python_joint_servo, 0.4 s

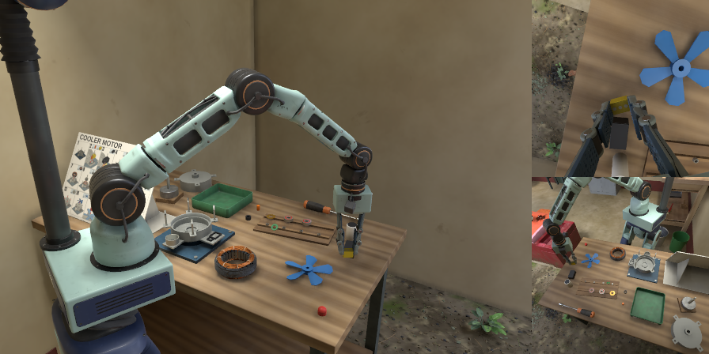R joints 12 52 0 77 0 51 -67, 619 -121 68, 0 0 -100, -83 56 0, 27. Torso joints 392. Base. Camera -184 -870 742, 52 76 -39, 82 -57 0
arm.servo_j([0.203, 0.909, 0.005, 1.337, -0.008, 0.891, -1.173])
arm.gripper.move(0.027)
torso.move(0.392)
base.move(0.000, 0.000, 0.000)

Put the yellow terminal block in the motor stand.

arm.servo_j([0.111, 0.661, 0.048, 1.680, -0.047, 0.801, -1.280])
arm.gripper.move(0.021)
torso.move(0.393)
